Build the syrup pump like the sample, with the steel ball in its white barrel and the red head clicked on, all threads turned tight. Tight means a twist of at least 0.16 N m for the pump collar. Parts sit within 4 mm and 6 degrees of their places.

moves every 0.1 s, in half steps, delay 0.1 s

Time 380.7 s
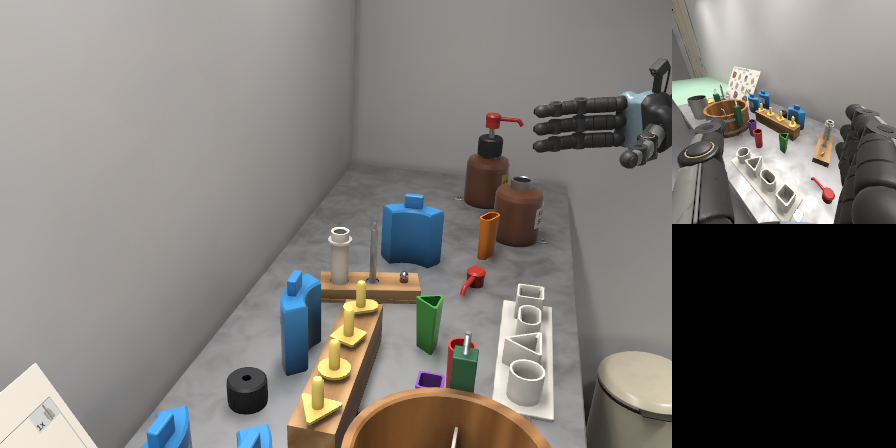C524 R595572491410510458458503591152t500408676i530590678m500590678r470590678e702459539

hold
B500500506
B500500519
R498500498 B500500538
B500500552
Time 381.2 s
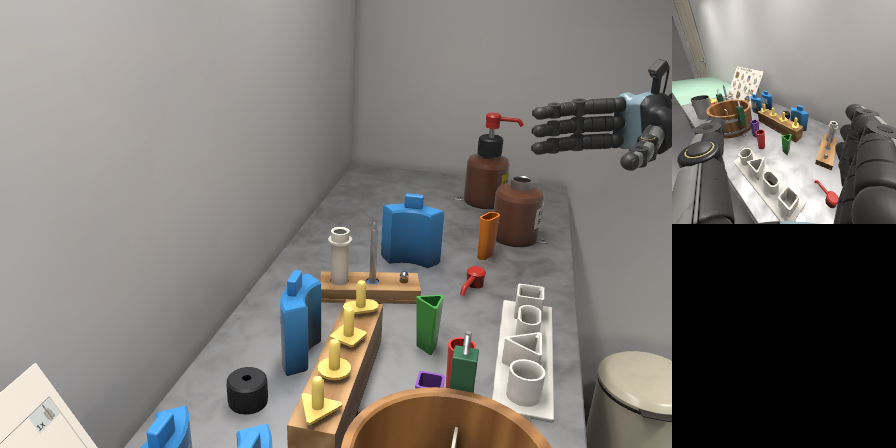C524 R594572487411510455455503589152t500408676i530590678m500590678r470590678e700459538

B500500558
R500500498 B500500554
B500500544
B500500526
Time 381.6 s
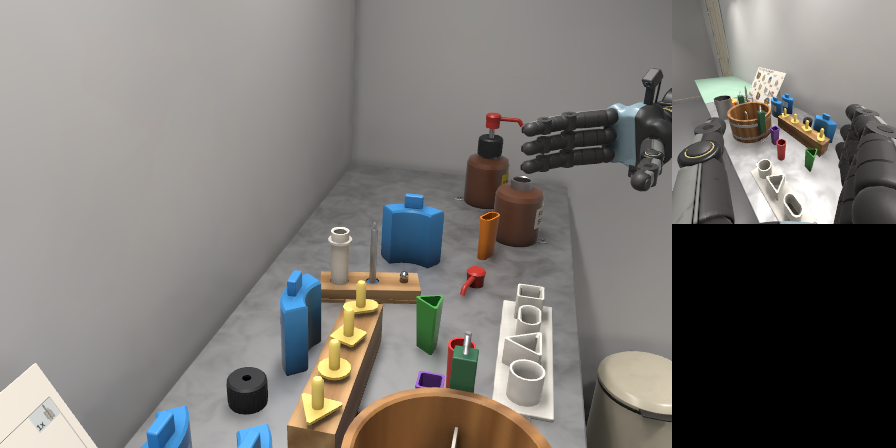C524 R587572466419510442442503581152t500408676i530590678m500590678r470590678e684459533

R502500502 B504500509
R501500504 B516500500
B533500499
B547500499
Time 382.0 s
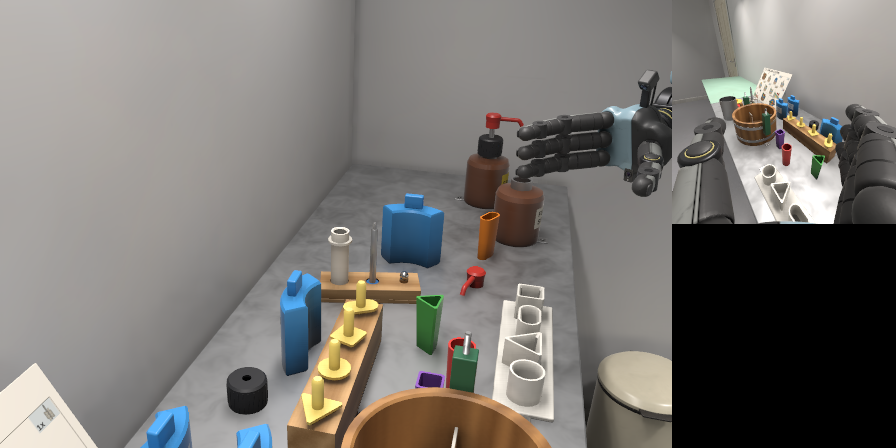C524 R583572462421510440440503580152t500408676i530590678m500590678r470590678e678459532

B553500499
B552500499
B545500499
B531500499
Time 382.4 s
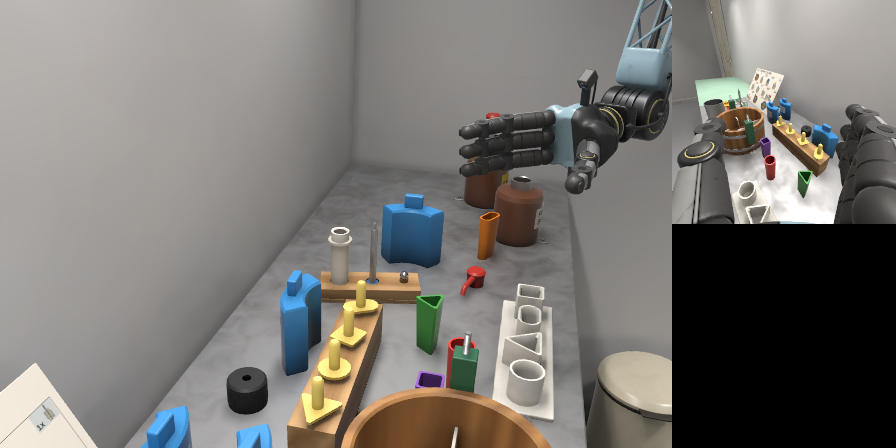C524 R561572465421510440440503580152t500408676i530590678m500590678r470590678e658459534

hold
hold
hold
hold
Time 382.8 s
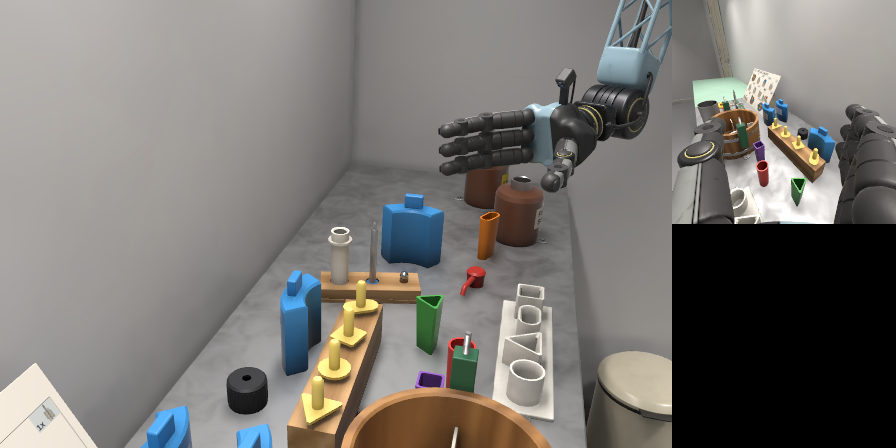C524 R556572466421510440440503580152t500408676i530590678m500590678r470590678e650459535

hold
hold
hold
hold
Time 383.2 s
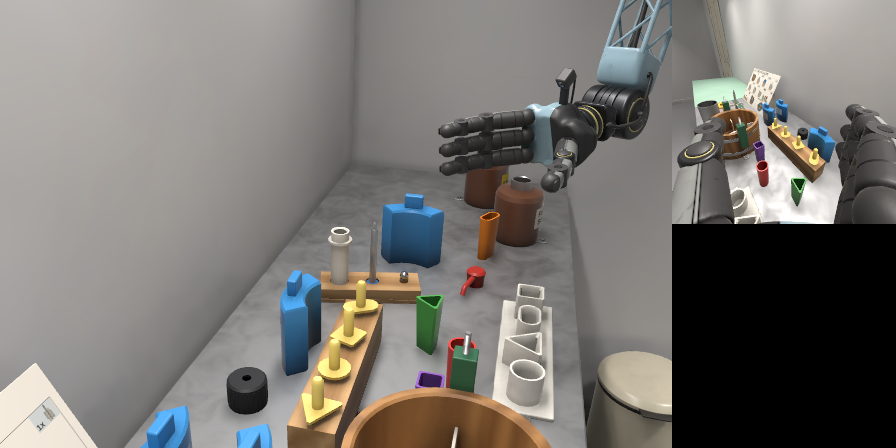C524 R556572466421510440440503580152t500408676i530590678m500590678r470590678e650459535

Ri500501500r500501500
Ri500507497r500507497
Ri500517491r500517491
Ri500524487r500524487
Ri500522487r500522487
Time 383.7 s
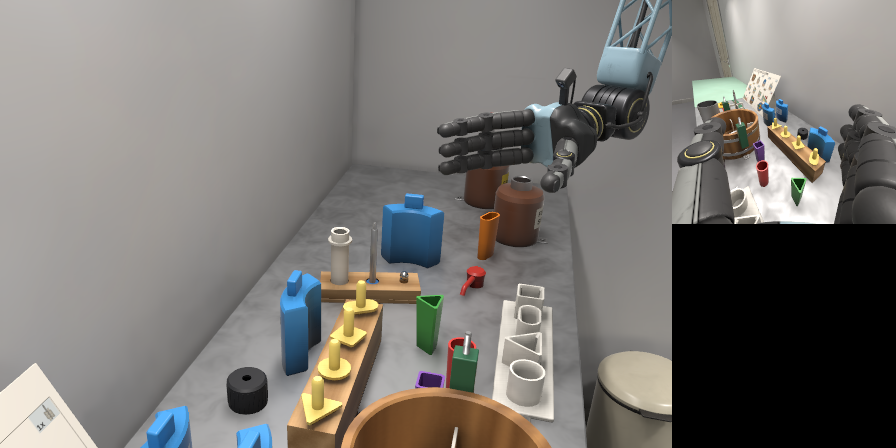C524 R556572466421510440440503580152t500408676i530597676m500590678r470597676e650459535

Ri500517488r500517488
hold
Ri500505495r500505495
Ri500505496r500505496
Rt500502500i500500499m500500499r500500499
Rt500497497i500492506m500490502r500492506
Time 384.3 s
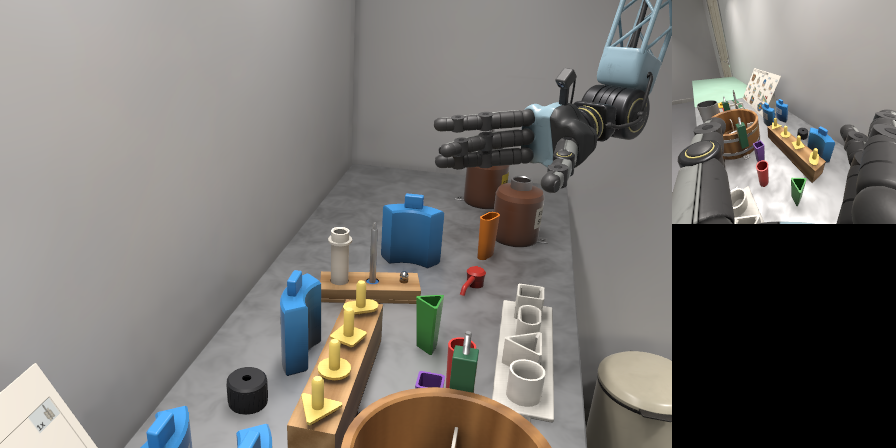C524 R556572466421510440440503580152t500407676i530619662m500590678r470619662e650459535

Rt500516506i500492506m500479506r500492506
Rt500532510i500489508m500479506r500493505
Rt500532509i500487508m500479504
Rt500525506i500489507m500479503
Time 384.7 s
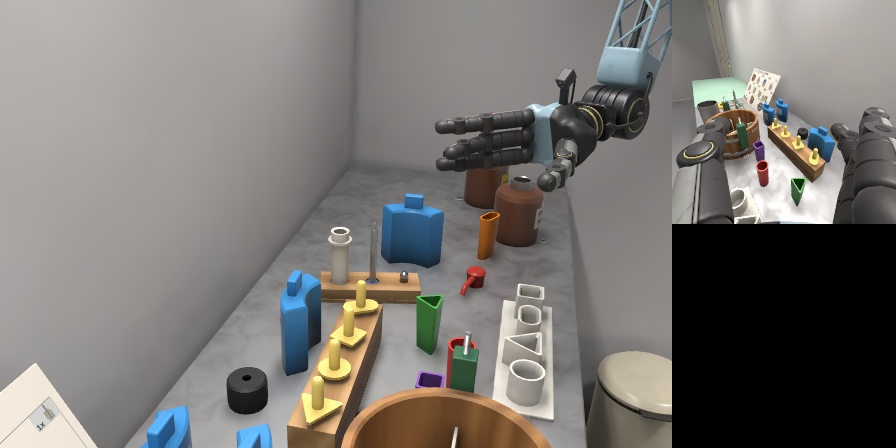C524 R556572466421510440440503580132t500418680i530608671m500574683r470608670e650459535

Rt500516502i500492504m500479502
Rt500512501i500496502m500479501
Rt500510500i500495502m500480500
Rt500509499i500492503m500484499
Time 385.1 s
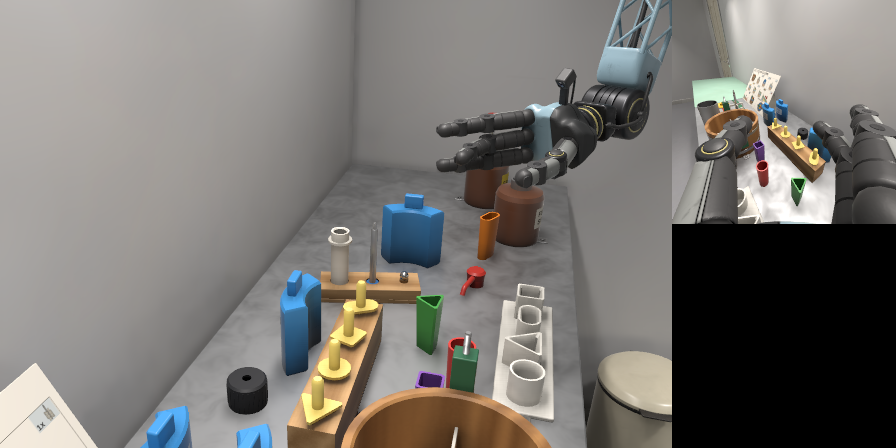C524 R556572466421510440440503580082t500444685i530595678m500549686r470605672e650459535

Rt500509499m500489498
Rt500509498i500493502m500493498
Rt500511497i500493502m500494497
R500500502500500498500t500512496i500493502m500494497
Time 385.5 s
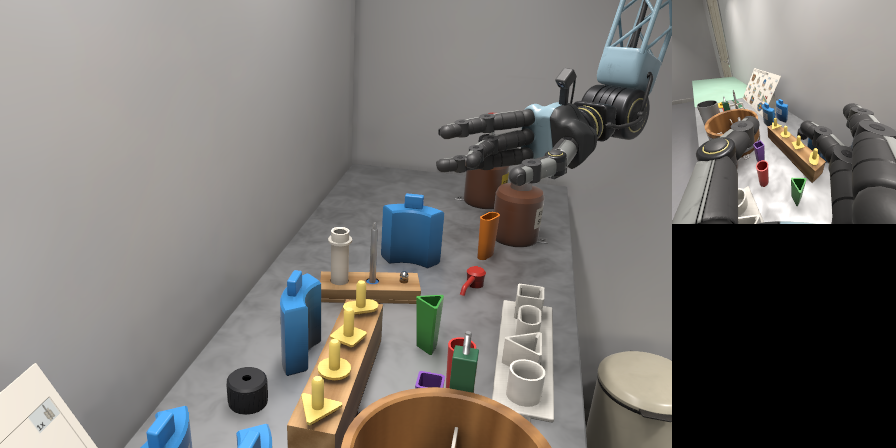C524 R556572466421510440440503580058t500452685i530588680m500534684r470605672e650459535

R496500507502504490500t500512496i500493502m500494497
R491500514506506481500t500512495i500493501m500494497
R486500520510510469500t500511494i500494501m500495497
R483502523512512460500t500508496i500495500
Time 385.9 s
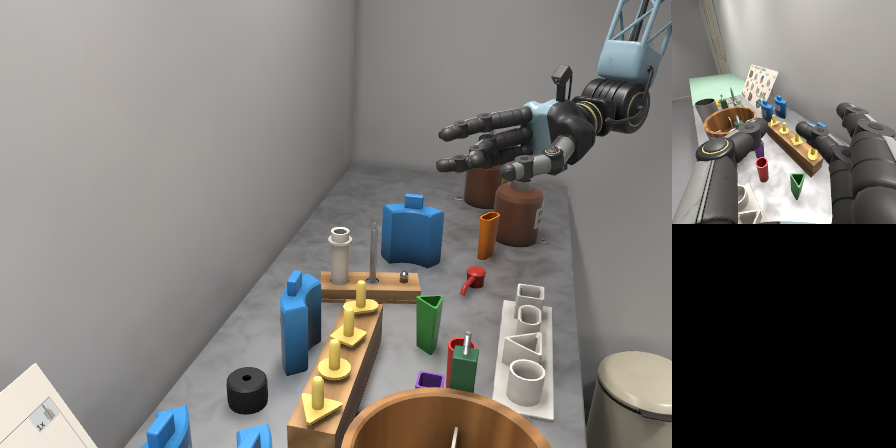C524 R555572467421517442442506581035t500467680i530578683m500526680r470605672e650455531

R480504527512514453500i500494500
R479506531510516449500i500494500
R479506531510518449500i500493500
R480506529510516451500i500493500
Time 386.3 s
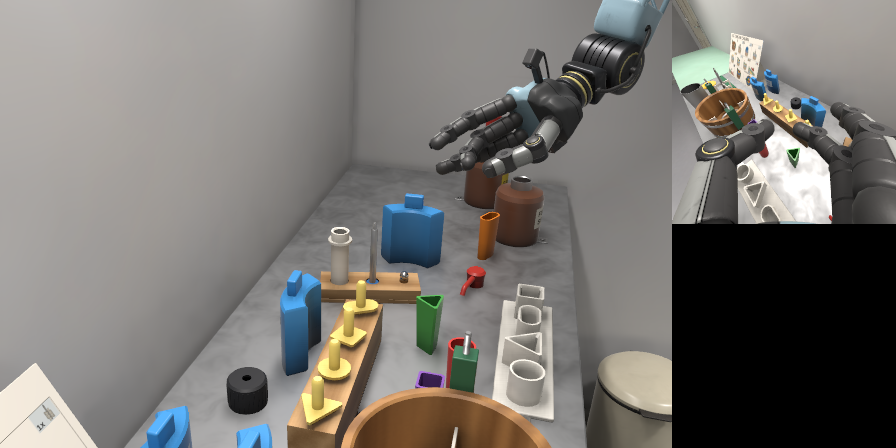C524 R551574473425545451452516586024t500475676i530571683m500522678r470605672e649437513

R481506525509516457500i500493500
R481506523508514463500i500493499
R483506521505514466500i500494499
R484508519504514468500i500494499
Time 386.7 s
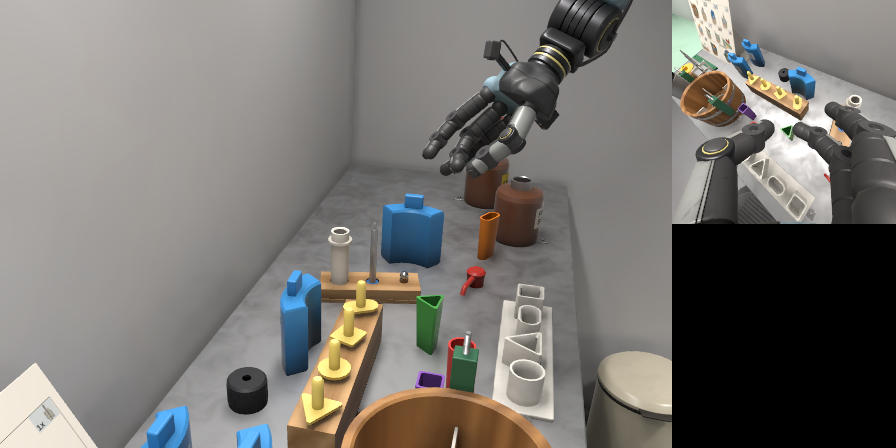C524 R548576478437566460467523591024t500475676i530563683m500522678r470605672e646427498

R486510520502514470500i500494499
R484508519502512470500i500494499
R484508519502514470500i500494498e455494450
R484512517502514470500i500494498e455500458
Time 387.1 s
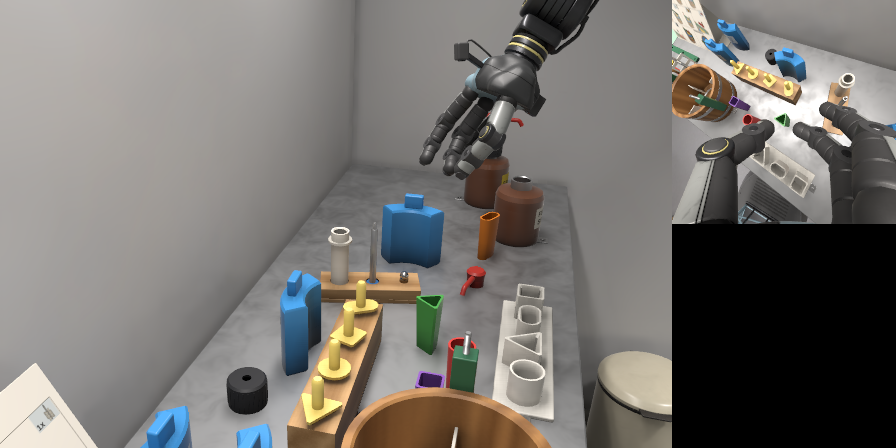C524 R545579483451581467482527595024t500475676i530555682m500522678r470605672e638425488

R483514521502516470500i500494498e454506464
R483516523502516470500i500494498e450510467
R481520525502520470500e446514473
R478528530502526470500e438524481
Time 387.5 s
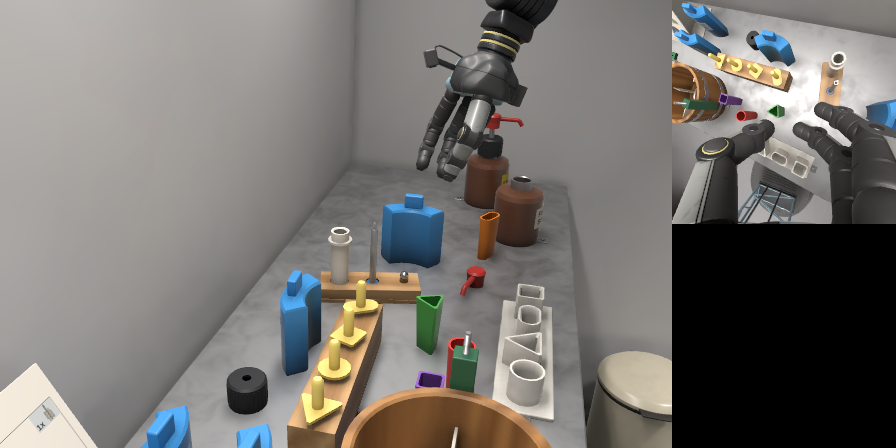C524 R542582487466590473498528596024t500475676i530547679m500522678r470605672e629426481

R474536538502530468500e433534488
R471550543505534475500e431540496
R467570550512538490500e439544508
R470580549519536508500e454540515
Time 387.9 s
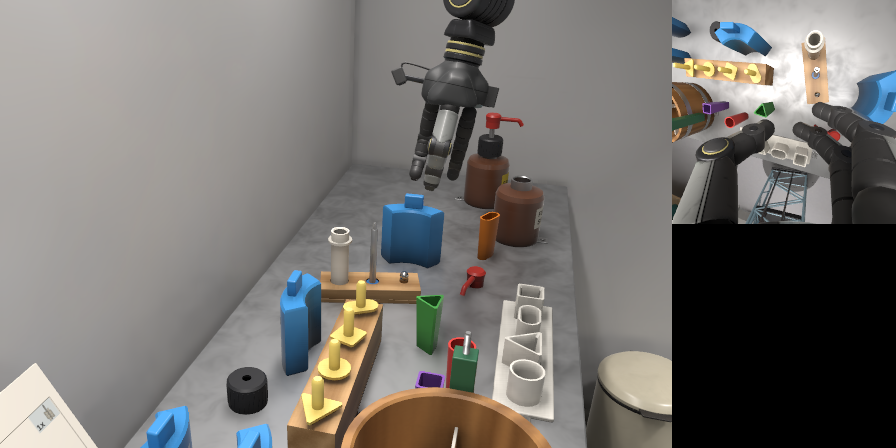C524 R538587493480596478519525595024t500475676i530545678m500522678r470605672e617432479

R480574537524528521500e476530526
R489564524527520528500
R497556516529512530500
R499554514530508531500
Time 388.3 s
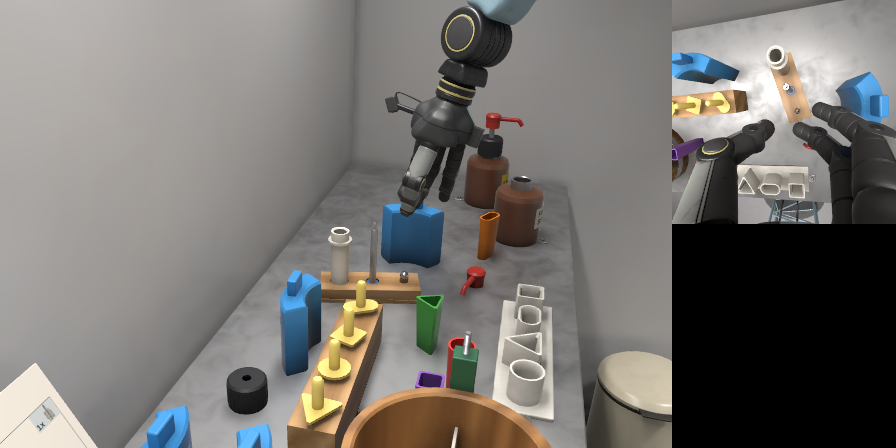C524 R532603502471596495538516591024t500475676i530545678m500522678r470605672e610439484

R500552510531506529500e499550575
R501550504529506528500e486560567
R500546500527504528500e476566556
R502542500525502526500e470568547
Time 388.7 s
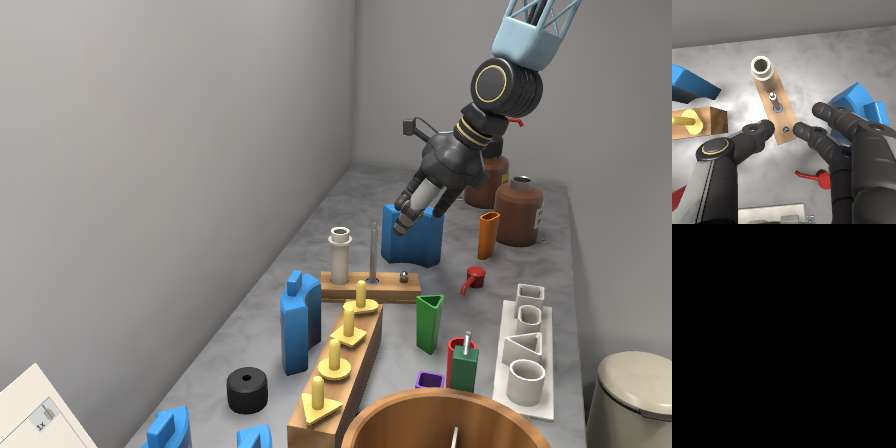C524 R530613505453587516541505591024t500475676i530545678m500522678r470605672e609448497

R504538499522502521500e466564536
R505532497519502516500
R503526496514500511500
R502522500
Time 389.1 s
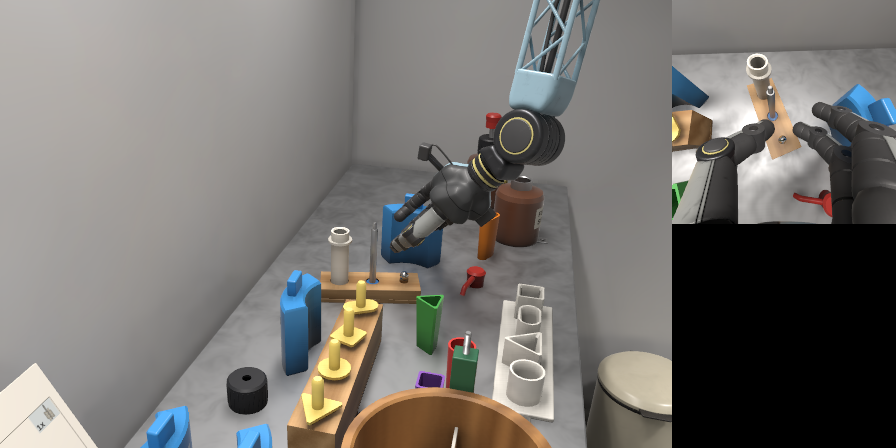C524 R530622505440574531542497591024t500475676i530545678m500522678r470605672e602461504

R502516500504500503500
hold
Rr500505497
Rr500504498
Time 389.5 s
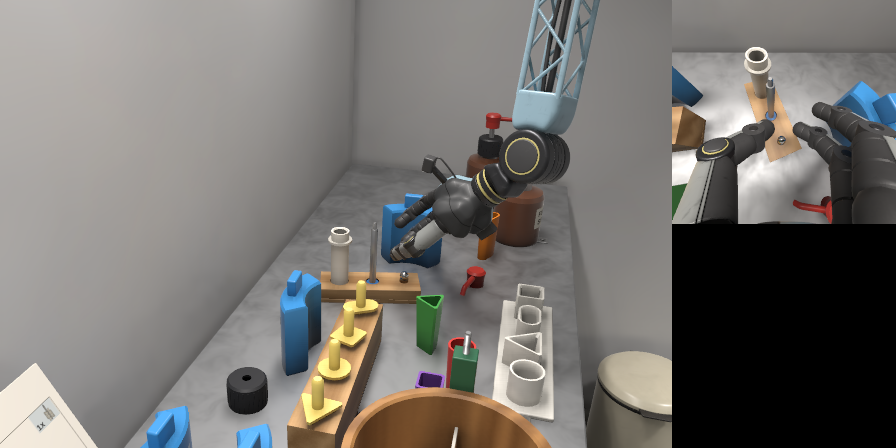C524 R530625506437571533542494591024t500475676i530545678m500522678r470605672e600466506

Rr500502499
Rr500498501
Rr500498501
Rr500497502
Rr500495503
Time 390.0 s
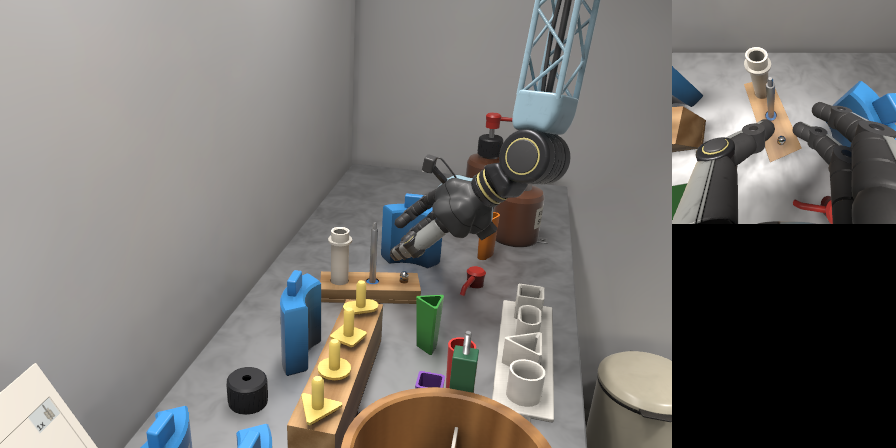C524 R530625506438571533542494591024t500475676i530545678m500522678r470606671e600465506

hold
Rr500498501
Rr500499500
Rr500498500
Rr500497501
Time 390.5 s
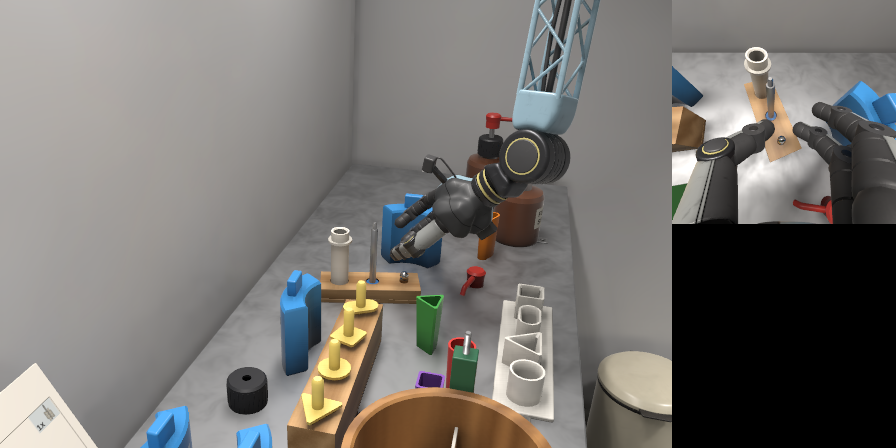C524 R530625506438571533542494591024t500475676i530545678m500522678r470602674e600465506

Rr500495502
Rr500493503
hold
Rr500494502
Rr500495501
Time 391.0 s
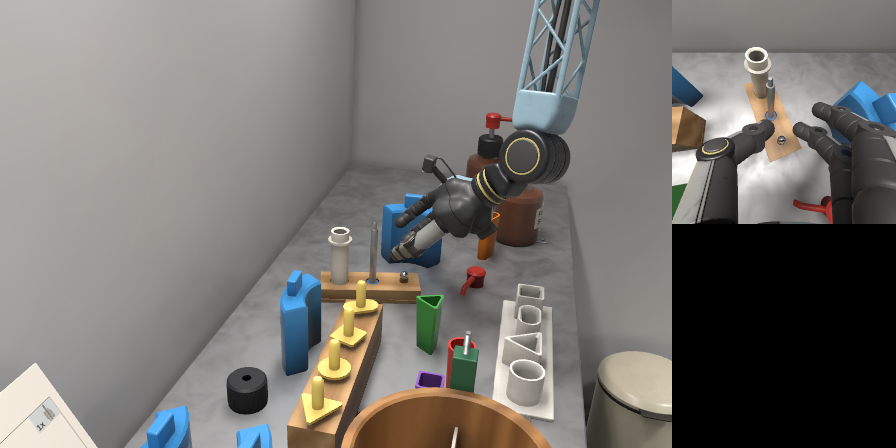C524 R530625506438571533542494591024t500475676i530545678m500522678r470593677e600465506

Rr500495501
Rr500495501
Rr500494501
Rr500494501
Rr500494501
Rr500494500
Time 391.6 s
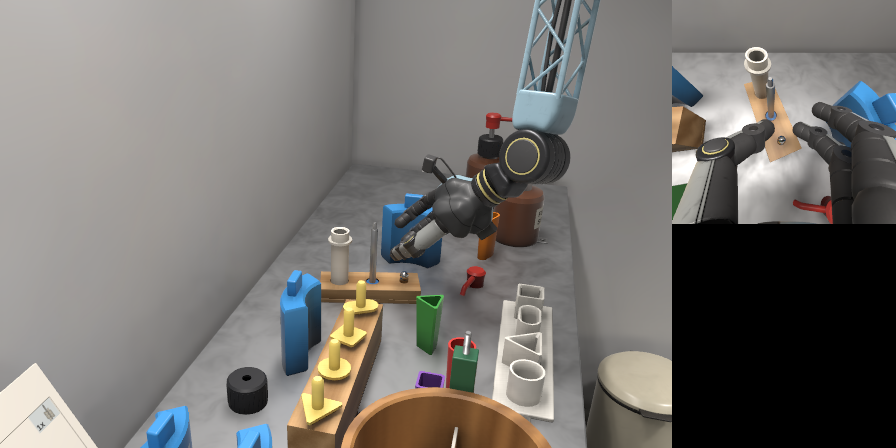C524 R530625506438571533542494591024t500475676i530545678m500522678r470583679e600465506

Rr500494500
Rr500494500
R502508500
R504524499r500496500
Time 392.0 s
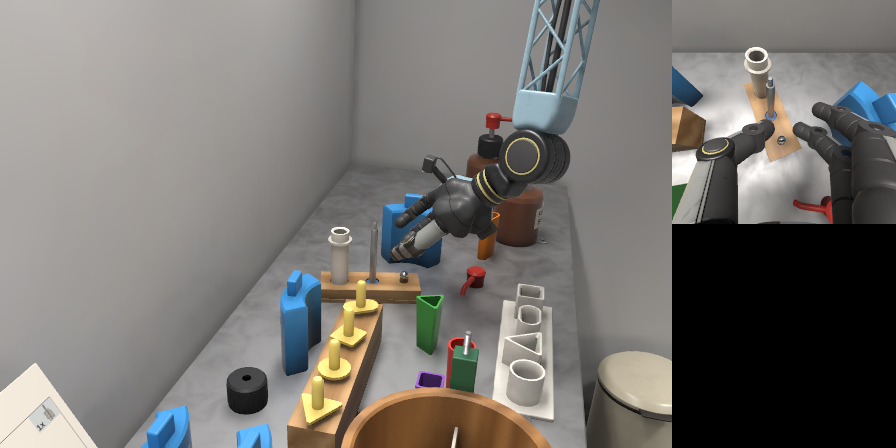C524 R530625506438571533542494591024t500475676i530545678m500522678r470576679e600465506

R507540497r500496500
R507550497r500496500
R507546497r500496500
R504540499r500496500
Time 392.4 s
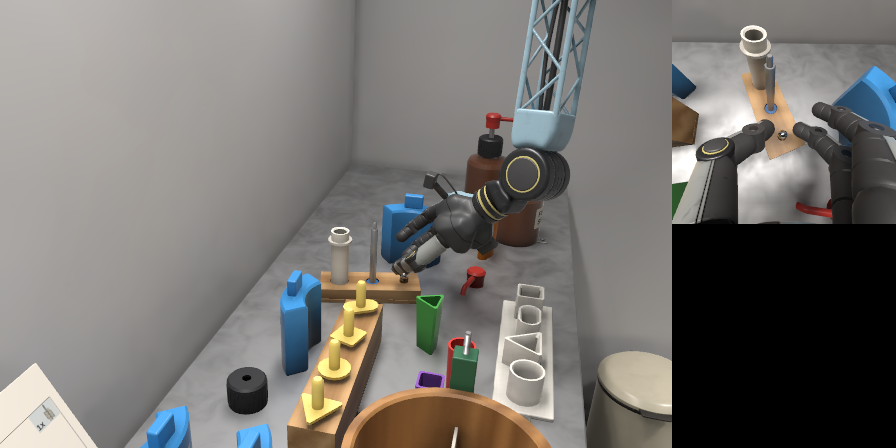C524 R532633505438571533542494591024t500475676i530545678m500522678r470571679e597472508

R502530498
R500522500r500497500
R500514500r500497500
hold
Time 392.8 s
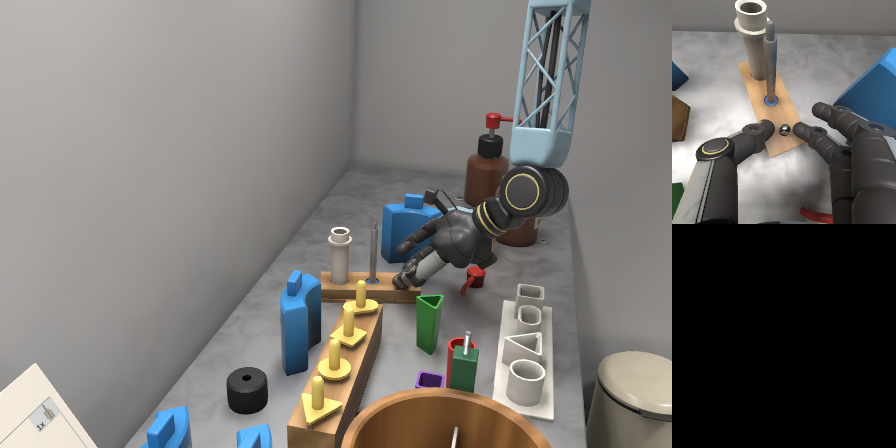C524 R532639505437570533542495591023t500475676i530545678m500522678r470568679e594479511

Rr500497499
Rt500499500
Rr500497499
R502502502t500498500
R502496502
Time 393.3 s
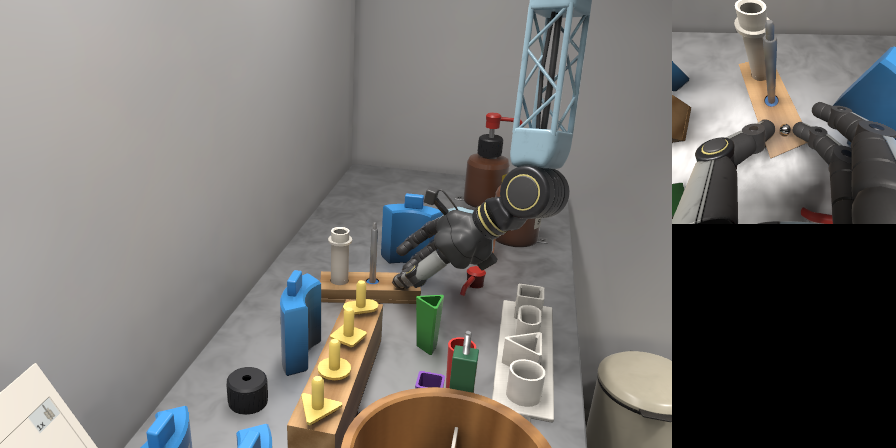C524 R532639505437570533542495591023t500475676i530545678m500522678r470563678e595479511

R502494502
R500494500t500500501
Rt500501500
hold
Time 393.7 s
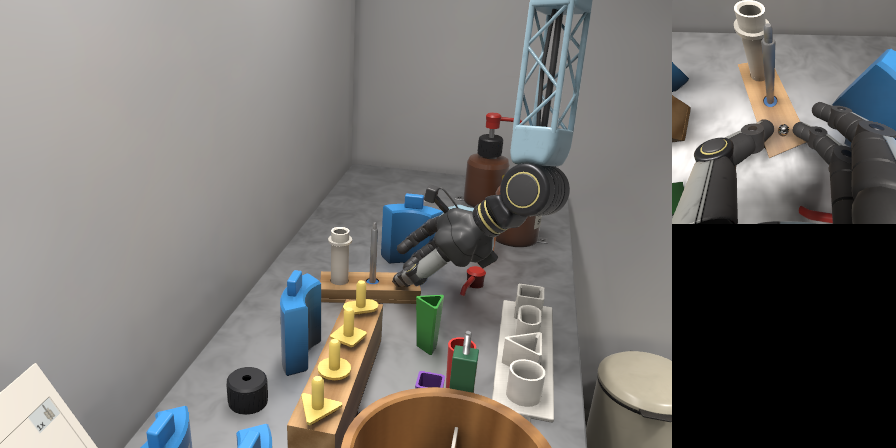C524 R532638505437571533542495591025t500474676i530545678m500522678r470563678e595478511

hold
Rt500508500m500495501
Rt500508500
Rm500495500
Rt500504500m500495499
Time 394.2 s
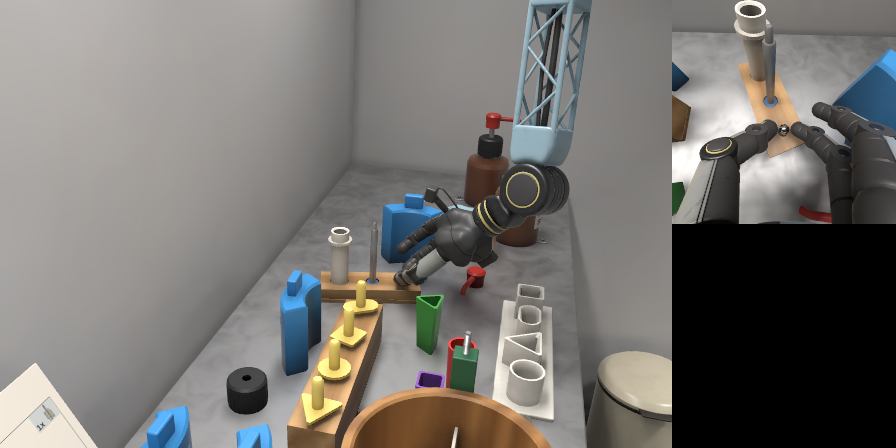C524 R532638505438571533542494591015t500480676i530545678m500519679r470563678e595478510

hold
hold
Rt500502500m500496499
Rt500503499m500494498
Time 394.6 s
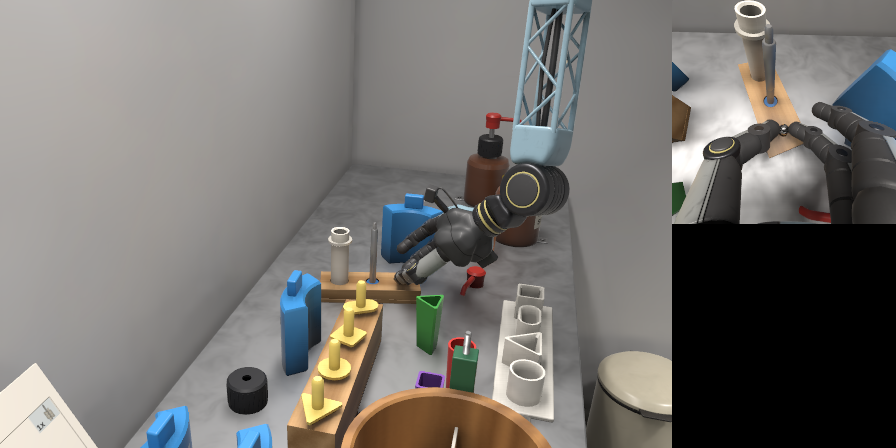C524 R532638505438571533542494591011t500482676i530545678m500516679r470563678e595478510

Rt500504499m500493498
Rt500505498m500493498
Rt500506498m500493498
hold
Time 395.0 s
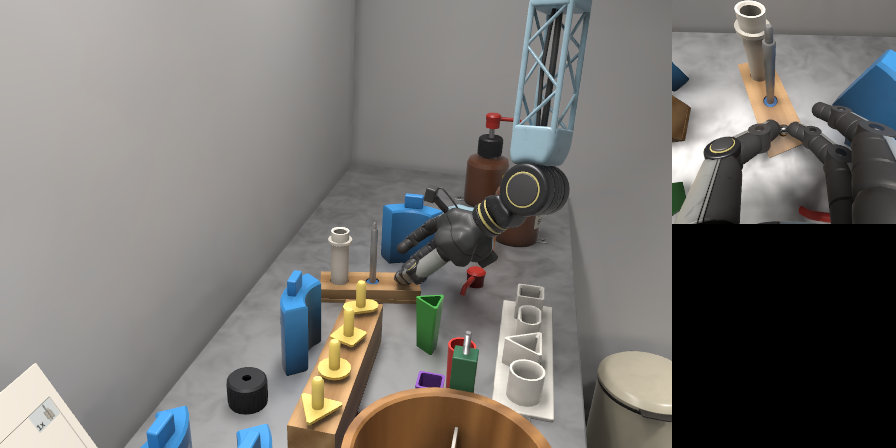C524 R532638505438571533542494591009t500483676i530545678m500515678r470563678e595478510

Rt500494500m500503500
Rt500492500m500504500
Rt500493499m500504499
Rt500495500
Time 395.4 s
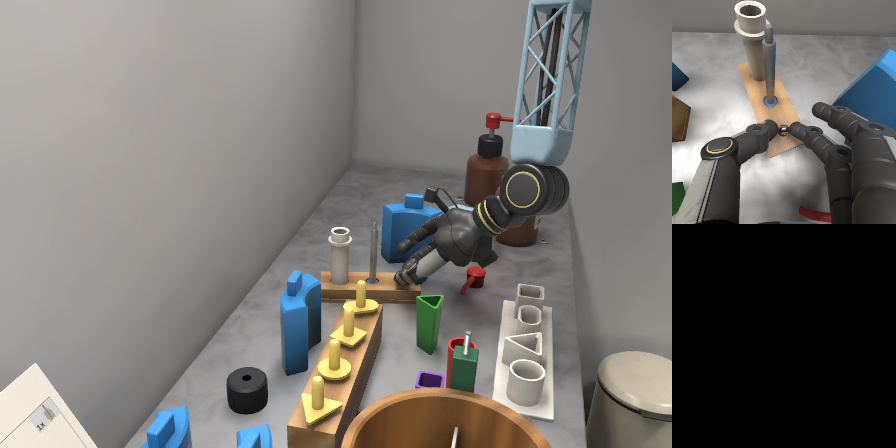C524 R532638505438571533542494591016t500479676i530545678m500518679r470563678e595478510

Rt500501500m500501500
Rm500499500
hold
Rt500502500m500499500
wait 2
R500502500
R500504500
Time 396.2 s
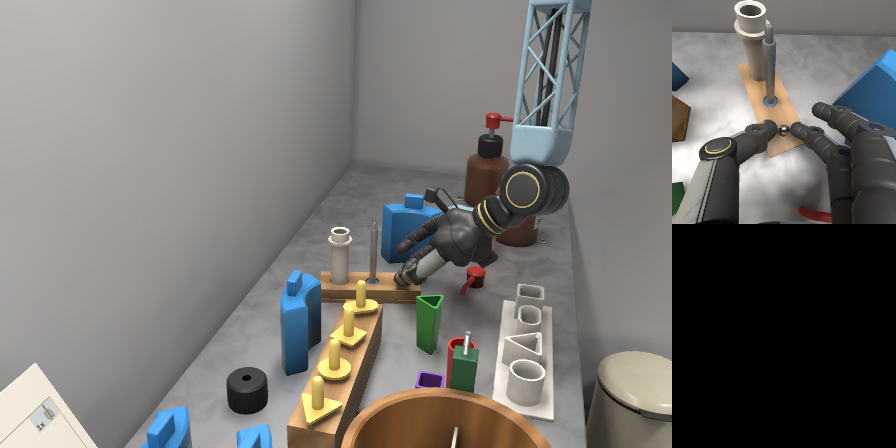C524 R532638505438571533542494591016t500479676i530545678m500518678r470563678e595478510

hold
hold
hold
Rt500504500m500496500
hold
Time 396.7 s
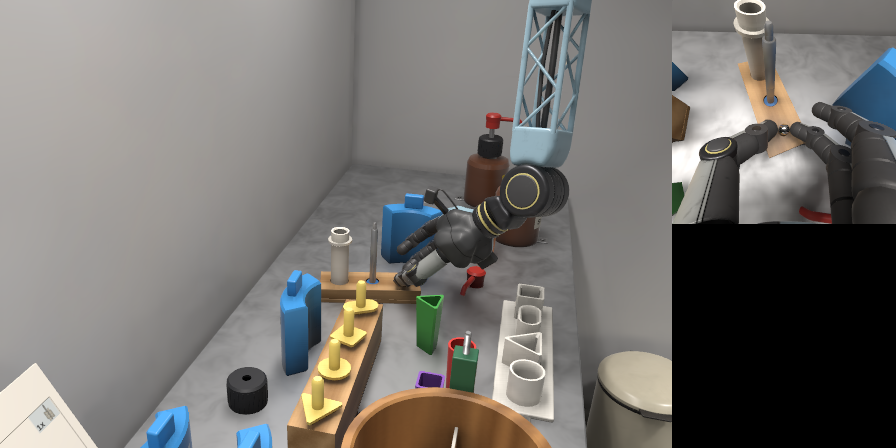C524 R532639505438571533542494591016t500479676i530545678m500518678r470563678e594479511

hold
Rt500503500m500495499
Rt500504500m500494499
Rt500505500m500493499
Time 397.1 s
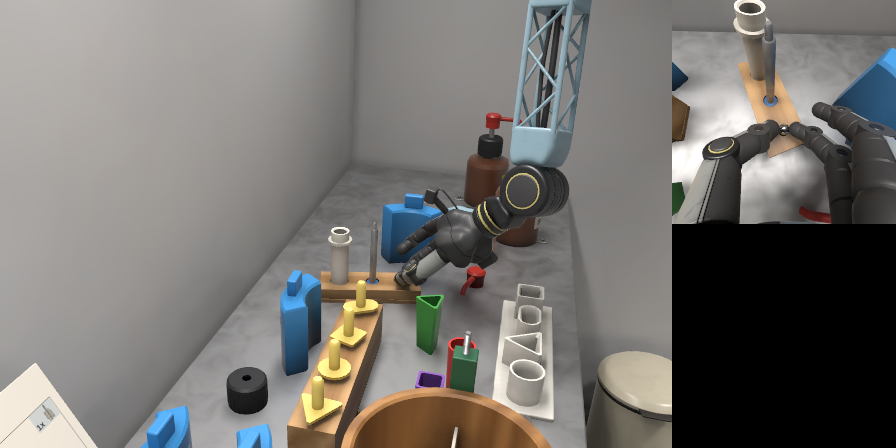C524 R532639505438571533542494591011t500482676i530545678m500516679r470563678e595479511

Rt500506499m500493498
Rt500507498m500492497
hold
hold
R500480500
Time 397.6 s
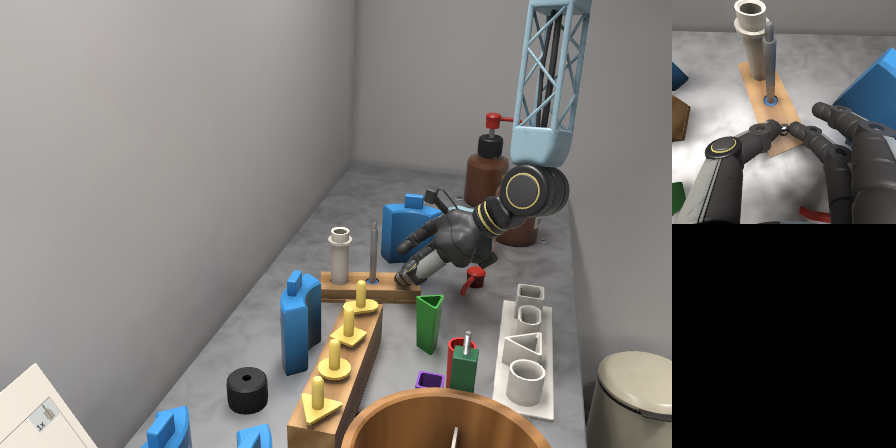C524 R532638505438571533542494591010t500483677i530545678m500516679r470563678e595479511

R498456500
R496428499
R492412500500498502500
R475400501502496502500
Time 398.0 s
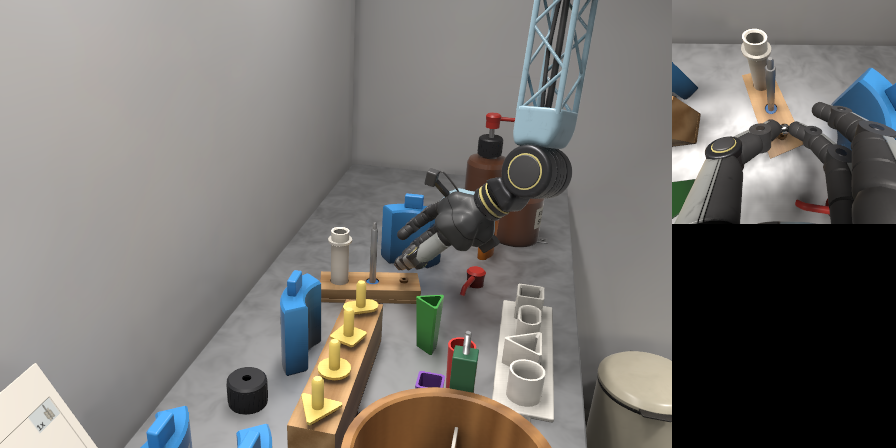C524 R532628505437570533542494591010t500483677i530545678m500516679r470563678e597471508

R461396500502496502500
R443400499502496502500
R431408500501494504500
R420430502
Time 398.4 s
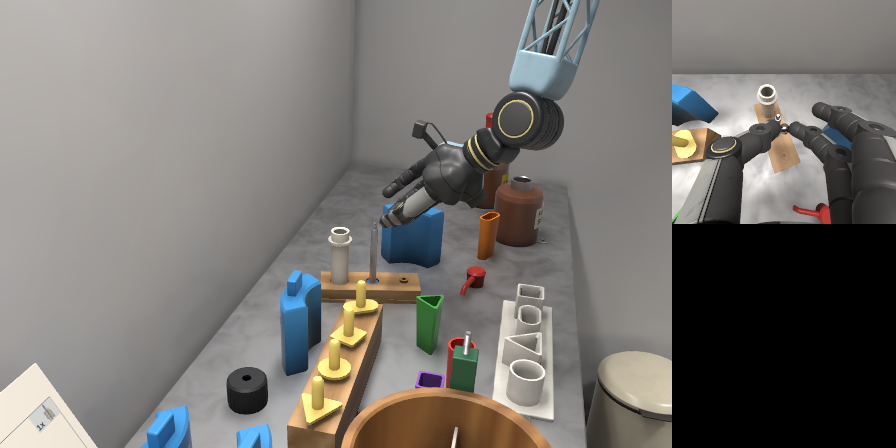C524 R523608505435569532539494592010t500483677i530545678m500516679r470563678e605453500

R416452503500496502500
R422490500502496502500
R438520502
R463542503502498502500
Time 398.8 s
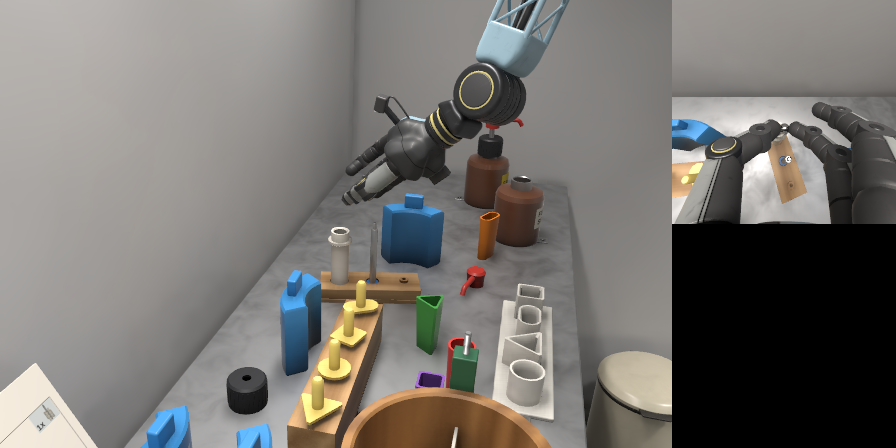C524 R507601505433568530537494593010t500483677i530545678m500516679r470563678e605449493

R481542502
R498536500500498502500
R502524500
R502514500
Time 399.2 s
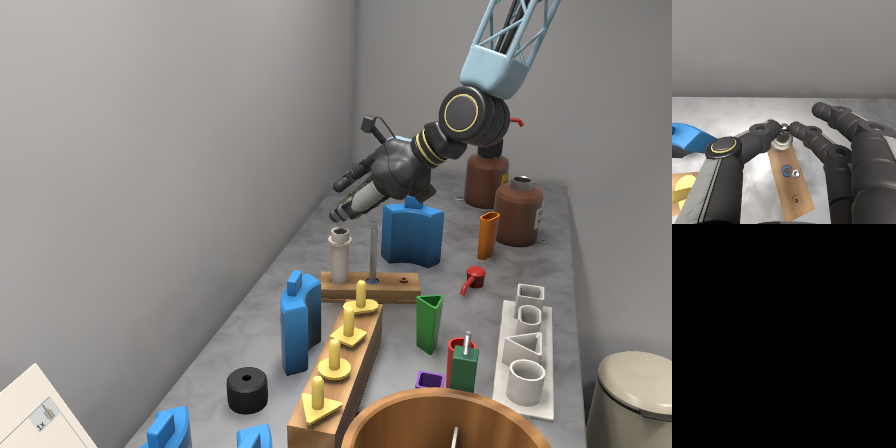C524 R503609505432567530536495593010t500483677i530545678m500516679r470563678e599457496

hold
hold
hold
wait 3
R500510500
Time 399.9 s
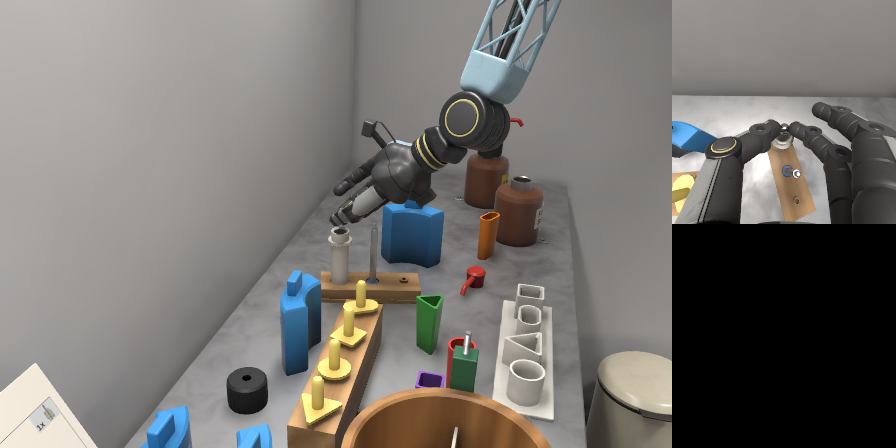C524 R503610505432567530536495593010t500483677i530545678m500516679r470563678e599459497

R502520500
R502524502
R500516502
R500508500
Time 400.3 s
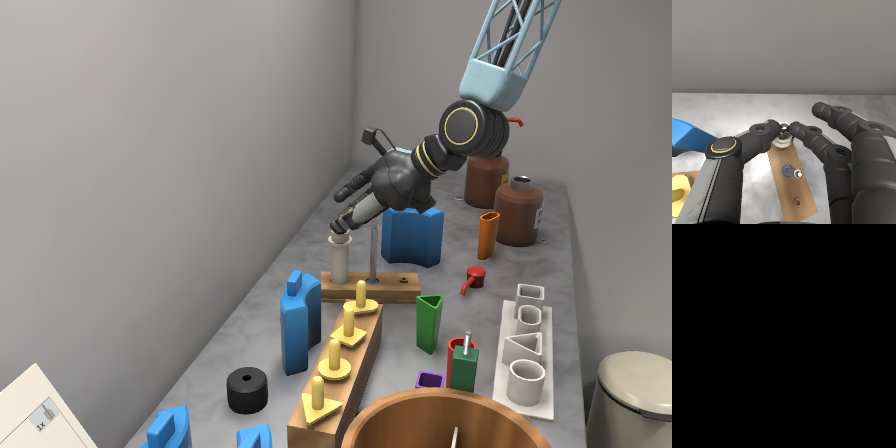C524 R503613506432567530536495593010t500483677i530545678m500516679r470563678e597461499

hold
hold
hold
R500498500t500500499m500499500
Rt500499500m500499500
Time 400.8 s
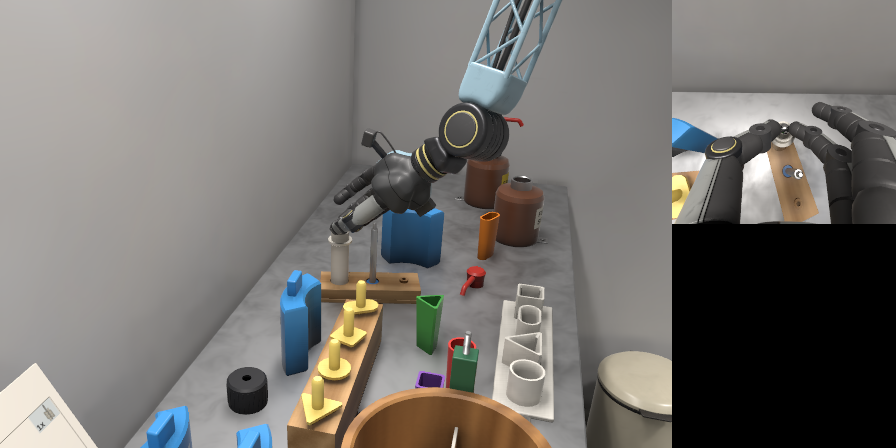C524 R503614505432567530536495593010t500483677i530545678m500516679r470563678e597462499

R500496500m500501500
hold
R500496500t500499500m500501500
R500494500t500498500i500505501r500504500
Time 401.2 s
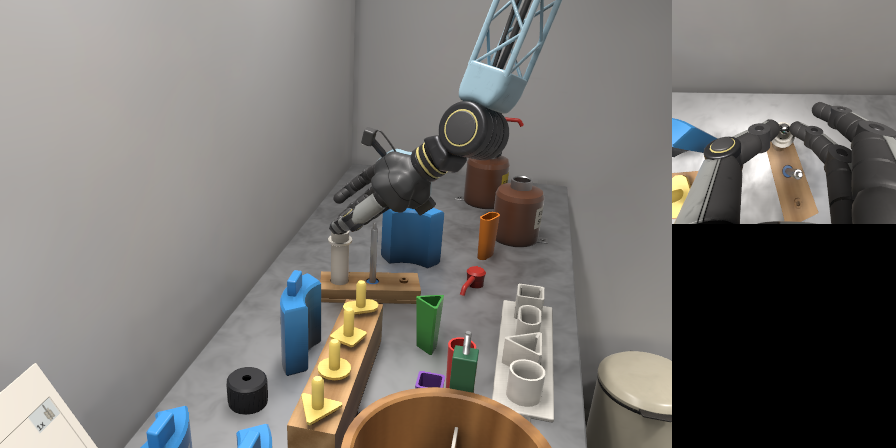C524 R503613505432567530536495593012t500482677i530545678m500518679r470563678e597462499

R502482500500504500500t500495499i500536501m500504499r500526497
R504470499500510500500t500493499i500549497m500506499r500542492
R519462496500520498500t500491499i500557487m500508499r500541489
R534462495498530498500t500494500i500536487m500505500r500535485
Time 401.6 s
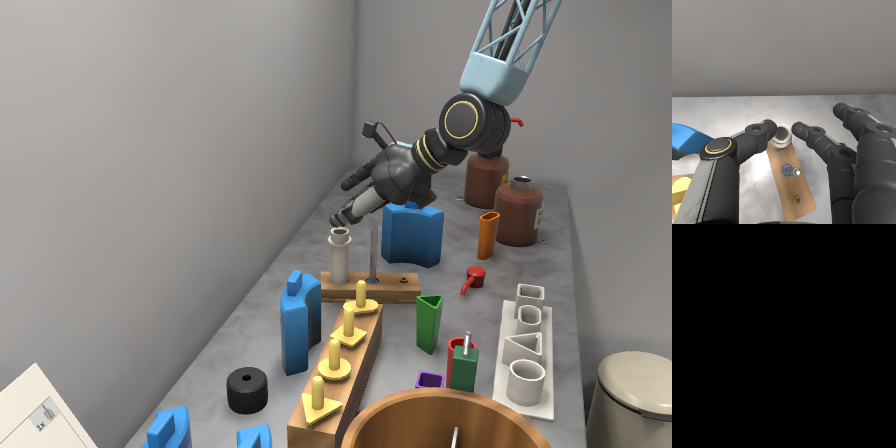C524 R504609506433567533540495592021t500477676i530583679m500522679r470593675e598459496

R546474495498536498500t500496500i500526487m500503500r500519489
R550490496498536498500i500515490r500512492
R543506499499532496500i500514490r500506495
R533516497499526496500i500505495r500503497
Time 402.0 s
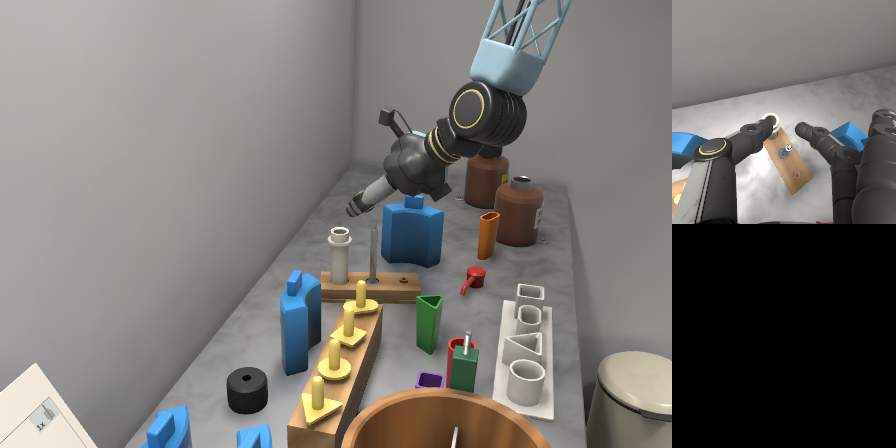C524 R513605505443568546560496580030t500472676i530617664m500526679r470618663e598452486

R521520496500520498500i500504497r500505496
R511520498500514498500i500505496r500504496
R504512501i500503497r500505496
Ri500505496r500505496
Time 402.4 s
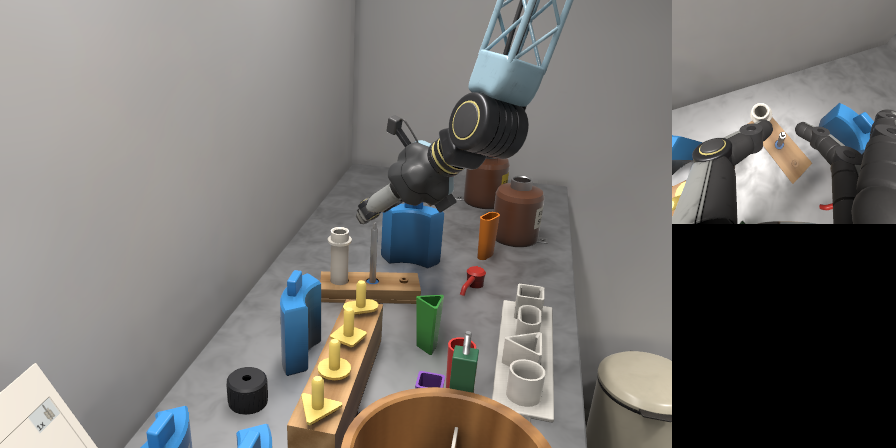C524 R517609505451569552569495572030t500472676i530620661m500526679r470621661e594453482

Ri500504497
hold
hold
hold
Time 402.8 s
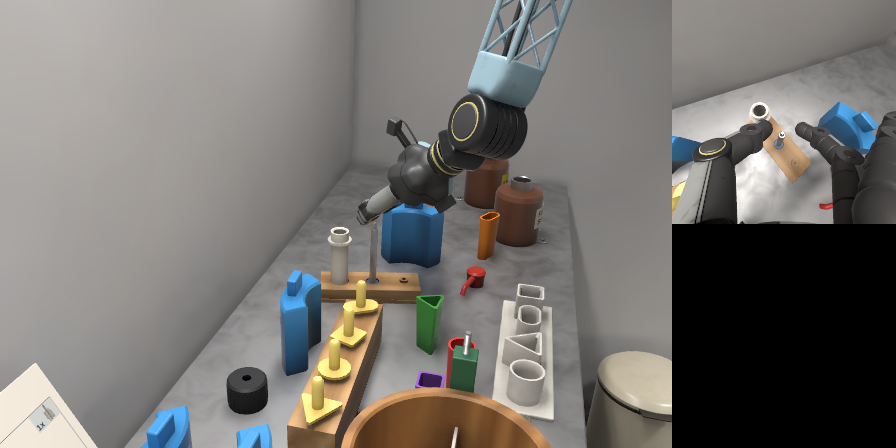C524 R517609505451569553569495572030t500472676i530624658m500526679r470623658e594453482

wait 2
R500514498t500504500m500495500
R501528496t500502500i500501499m500496499r500501499
R501536496t500507498i500499501m500489496r500499501
R500534498t500502500i500501499m500498500r500502498
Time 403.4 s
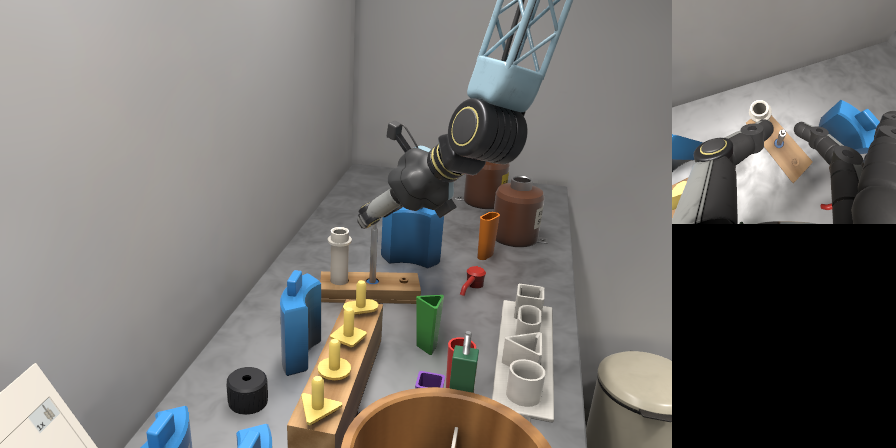C524 R517611505451570552569495572027t500473676i530623658m500524679r470623658e592456482

R502528498t500503499m500495499r500502498
R500524500t500508498i500498501m500490497r500499501
R500516502t500501500i500502498m500499500r500502498
R500512500t500499501i500504496m500505502r500503497
